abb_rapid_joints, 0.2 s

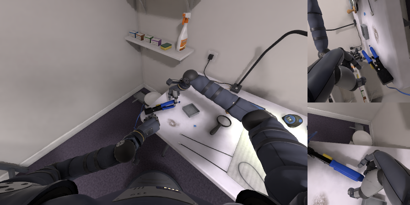R joints 63 30 -65 86 62 -76 32, 583 -100 811, -31 5 -95, 90 34 -27, 41, tips 16 6 124, 15 80 125, 6 43 74, -9 40 66, -21 39 59. L joints 15 33 -63 139 -24 -61 -20, 416 34 851, 89 16 -42, -20 98 -5, 11, tips 15 -28 125, 15 -65 126, 6 -43 74, -10 -40 66, -21 -39 60. Torso joints 616. Base. Head 2 50. Camera 127 3 1324, 65 3 -76, 4 -100 0
T_ROB_R: MoveAbsJ [62.5,30.4,-64.7,85.6,61.9,-75.7,32.0], vmax, fine, tool0;
T_ROB_R: g_MoveTo 40.7;
T_ROB_R: Set_thumb [15.5,5.9,124.2];
T_ROB_R: Set_index [15.4,80.2,125.4];
T_ROB_R: Set_middle [6.3,43.1,74.3];
T_ROB_R: Set_ring [-9.4,40.3,65.9];
T_ROB_R: Set_little [-21.3,38.6,59.5];
T_ROB_L: MoveAbsJ [14.6,33.4,-63.2,138.9,-23.6,-61.2,-20.4], vmax, fine, tool0;
T_ROB_L: g_MoveTo 10.9;
T_ROB_L: Set_thumb [15.3,-28.4,124.6];
T_ROB_L: Set_index [15.3,-65.1,125.9];
T_ROB_L: Set_middle [6.3,-43.3,74.3];
T_ROB_L: Set_ring [-9.6,-40.1,66.0];
T_ROB_L: Set_little [-21.3,-38.7,59.5];
Set_torso [616.0];
Set_base [0.0,0.0,0.0];
Set_head [2.4,49.6];

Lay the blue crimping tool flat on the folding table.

T_ROB_R: MoveAbsJ [63.9,27.3,-63.8,77.9,67.6,-79.9,29.6], vmax, fine, tool0;
T_ROB_R: g_MoveTo 27.6;
T_ROB_R: Set_thumb [15.5,17.7,124.3];
T_ROB_R: Set_index [15.4,76.3,125.4];
T_ROB_R: Set_middle [6.3,43.1,74.2];
T_ROB_R: Set_little [-21.1,38.6,59.6];
T_ROB_L: Set_thumb [15.2,-28.5,124.6];
T_ROB_L: Set_index [15.0,-65.7,125.8];
T_ROB_L: Set_middle [6.4,-43.1,74.2];
T_ROB_L: Set_ring [-9.6,-39.8,65.5];
T_ROB_L: Set_little [-21.2,-38.8,59.5];
